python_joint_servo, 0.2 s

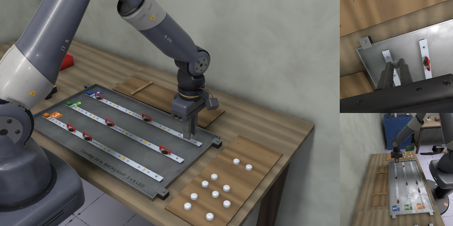R joints 21 46 90 0 43 -110, 487 -159 47, 1 0 -100, -100 1 -1, 16. Torso joints 533. Base. Camera -195 -599 640, 67 50 -55, 60 -80 1
arm.servo_j([0.359, 0.807, 1.574, 0.001, 0.748, -1.922])
arm.gripper.move(0.016)
torso.move(0.533)
base.move(0.000, 0.000, 0.000)

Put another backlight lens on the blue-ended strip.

arm.servo_j([0.250, 0.800, 1.593, 0.007, 0.737, -1.817])
arm.gripper.move(0.000)
